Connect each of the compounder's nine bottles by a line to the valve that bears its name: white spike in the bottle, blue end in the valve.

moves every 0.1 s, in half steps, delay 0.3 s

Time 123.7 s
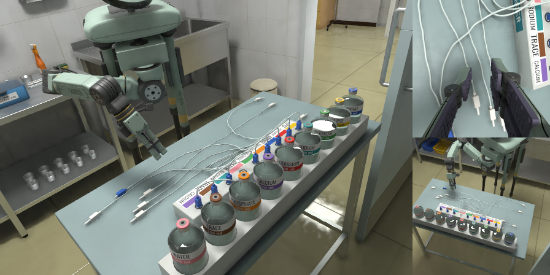C532 R442635451543590492555467423026e348590516

R422536471501488537500
R429536474500488536500
R441532480499488531500e507508482
R458528485498490524500e503522480
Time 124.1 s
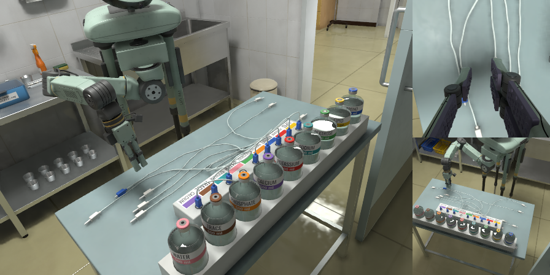C532 R422642445515599495569486429026e349590512

R474526490501494517500e503514485
R488518494499496511500
hold
hold
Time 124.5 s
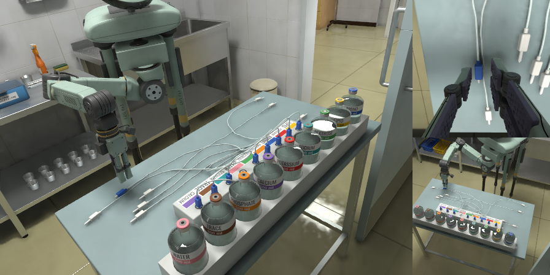C532 R413647442499600495575497433026e350592509

hold
R499524498501498502500
R498546497
R498552497
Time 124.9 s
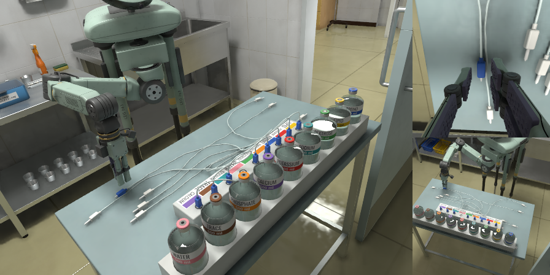C532 R412649442496600494575500434026e351592509

R499540498498500501500
R499524498
R499514498
R500506500
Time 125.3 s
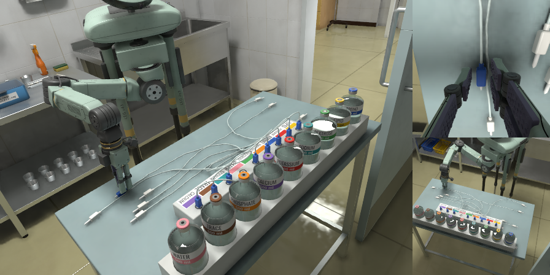C532 R411658441495600495576501435026e350596507

hold
R500500500
R500500500500500500474
hold
